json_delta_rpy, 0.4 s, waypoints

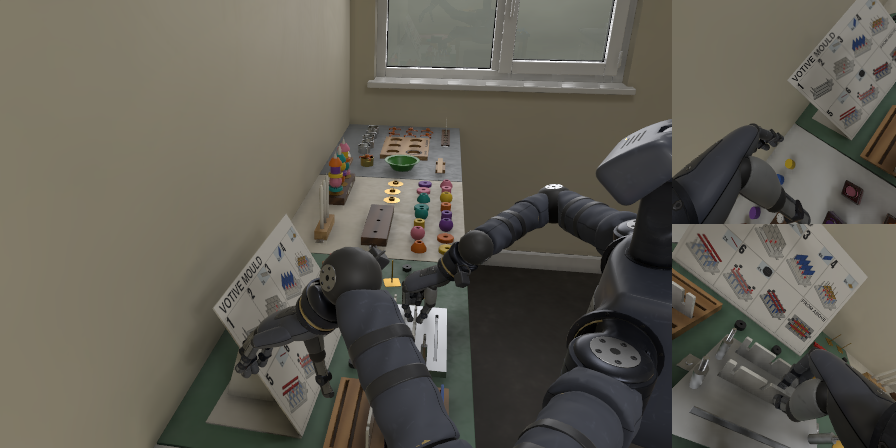R 490 -128 62, 8 0 -100, 95 30 7, 0, tips 15 37 125, 17 57 126, 6 45 65, -10 42 58, -22 41 53. L 450 399 277, 0 0 -100, -100 0 0, 96, tips 15 12 123, 21 -106 124, 4 -106 125, -13 -107 122, -28 -104 102. Base. Camera 42 937 813, 48 -78 -41, -85 -52 -1

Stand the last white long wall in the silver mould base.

{"right": {"position": {"x": 0.1, "y": 0.1, "z": 0.9}, "grip": 0.12, "thumb": {"thumb_x": 0.0, "thumb_y": -9.0, "thumb_z": 0.0}, "index": {"index_x": -1.0, "index_y": 9.0, "index_z": 0.0}, "middle": {"middle_x": 0.0, "middle_y": -1.0, "middle_z": 4.0}, "ring": {"ring_x": 0.0, "ring_y": -1.0, "ring_z": 6.4}, "little": {"little_x": 0.0, "little_y": -2.0, "little_z": 3.0}}, "left": {"position": {"x": -0.1, "y": -0.1, "z": 0.1}}}
